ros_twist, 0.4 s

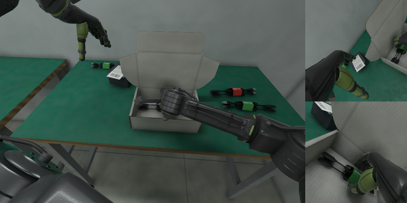R 498 208 33, 21 10 -97, 87 44 23, 54, tips 15 12 124, 21 82 125, 4 82 125, -13 82 122, -28 84 110. L 407 434 272, 0 0 -100, -100 0 0, 96, tips 15 12 123, 21 -106 124, 4 -106 125, -13 -107 122, -28 -104 102. Base. Head 29 44. Camera 93 43 482, 63 34 -70, 48 -88 0

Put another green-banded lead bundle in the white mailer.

right_twist: {linear: {x: -0.017, y: -0.027, z: 0.153}, angular: {x: -0.09, y: 0.17, z: -0.02}}
right_gripper: {position: 0.056}
right_thumb: {thumb_x: 0.000, thumb_y: -0.003, thumb_z: 0.000}
right_index: {index_x: 0.000, index_y: 0.000, index_z: 0.000}
right_middle: {middle_x: 0.000, middle_y: 0.000, middle_z: 0.000}
right_ring: {ring_x: 0.000, ring_y: 0.000, ring_z: 0.000}
right_little: {little_x: 0.000, little_y: 0.003, little_z: 0.000}
left_twist: {linear: {x: 0.000, y: 0.000, z: 0.000}, angular: {x: 0.00, y: 0.00, z: 0.00}}
left_gripper: {position: 0.096}
left_thumb: {thumb_x: 0.000, thumb_y: 0.000, thumb_z: 0.000}
left_index: {index_x: 0.000, index_y: 0.000, index_z: 0.000}
left_middle: {middle_x: 0.000, middle_y: 0.000, middle_z: 0.000}
left_ring: {ring_x: 0.000, ring_y: 0.000, ring_z: 0.000}
left_little: {little_x: 0.000, little_y: 0.000, little_z: 0.000}
cmd_vel: {linear: {x: 0.000, y: 0.000}, angular: {z: 0.000}}
head: {pan: 0.00, tilt: 0.00}
